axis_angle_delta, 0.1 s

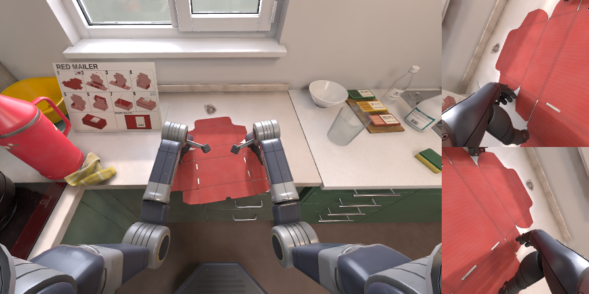R 566 -146 835, -9 -31 -95, 92 33 -19, 96, tips 15 -12 123, 21 105 124, 4 106 125, -13 107 122, -28 105 102. L 570 158 823, -11 29 -95, -96 23 18, 71, tips 15 -5 124, 21 -91 124, 4 -90 125, -12 -91 121, -28 -92 108. Base. Head 0 52. Camera 109 0 1467, 61 0 -79, 0 -100 0

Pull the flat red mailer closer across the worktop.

right position: 2.2 -0.1 0.5; rotation: 0.00 0.03 1.00 3.4; thumb: 0.0 0.1 0.0; index: 0.0 0.1 0.0; middle: 0.0 -0.1 0.0; ring: 0.0 0.0 0.0; little: 0.0 0.0 0.0
left position: -0.1 0.0 -0.1; rotation: 0.19 0.98 -0.02 0.4; gripper: 7.1; thumb: 0.0 0.0 0.0; index: 0.1 0.1 0.0; middle: 0.0 0.0 0.0; ring: 0.0 0.0 0.0; little: 0.0 0.0 0.0
base: 0.0 0.0 0.0
